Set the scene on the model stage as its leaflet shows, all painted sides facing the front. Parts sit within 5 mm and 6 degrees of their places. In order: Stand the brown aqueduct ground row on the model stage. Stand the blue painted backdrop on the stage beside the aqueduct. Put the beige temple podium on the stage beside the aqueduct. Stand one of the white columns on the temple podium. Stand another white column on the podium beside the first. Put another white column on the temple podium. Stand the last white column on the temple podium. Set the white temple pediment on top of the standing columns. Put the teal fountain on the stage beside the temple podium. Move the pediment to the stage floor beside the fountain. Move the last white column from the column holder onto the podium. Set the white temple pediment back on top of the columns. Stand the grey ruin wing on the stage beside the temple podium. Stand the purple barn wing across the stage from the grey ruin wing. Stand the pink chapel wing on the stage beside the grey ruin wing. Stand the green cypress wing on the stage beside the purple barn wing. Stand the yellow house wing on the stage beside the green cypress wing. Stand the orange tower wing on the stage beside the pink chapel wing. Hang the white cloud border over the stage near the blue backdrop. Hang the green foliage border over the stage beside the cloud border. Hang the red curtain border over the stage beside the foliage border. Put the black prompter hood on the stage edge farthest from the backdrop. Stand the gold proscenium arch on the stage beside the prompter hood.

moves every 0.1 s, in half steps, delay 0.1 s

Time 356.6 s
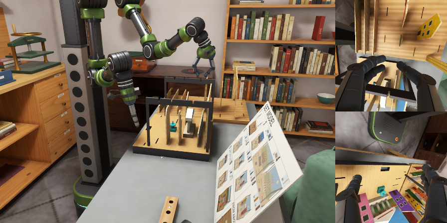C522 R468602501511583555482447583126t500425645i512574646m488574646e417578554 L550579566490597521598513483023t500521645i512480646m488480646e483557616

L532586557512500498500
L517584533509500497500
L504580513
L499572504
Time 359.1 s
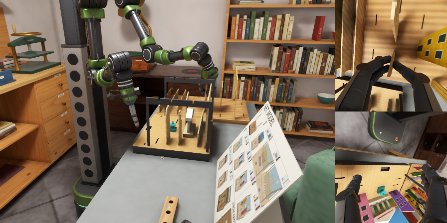C522 R468602501511583555482447583126t500425645i512574646m488574646e417578554 L555605576492595529598514483000t500509644i512494646m488494646e481561622

L498484502t500476485m500521488
L498468502t500476486m500521489
L498446502i500520489
L498432500500502500500
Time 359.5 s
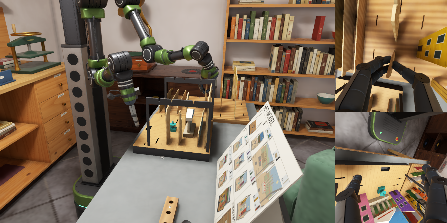C522 R468602501511583555482447583126t500425645i512574646m488574646e417578554 L555602576492595529598514483000t500508643i512494646m488494646e481560621

L493410495500504500500
L486392488500506498500
L477378478499508496500
L470372469499508496500
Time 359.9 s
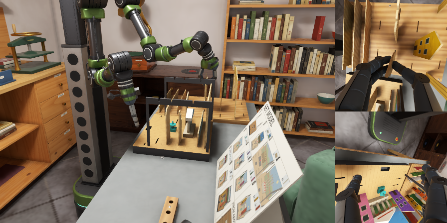C522 R468602501511583555482447583126t500425645i512574646m488574646e417578554 L554586574493595529597513481000t500508643i512494646m488494646e483558618

L465372464499508496500
L462374460500508498500
L460378456500508498500
L457380449498508498500
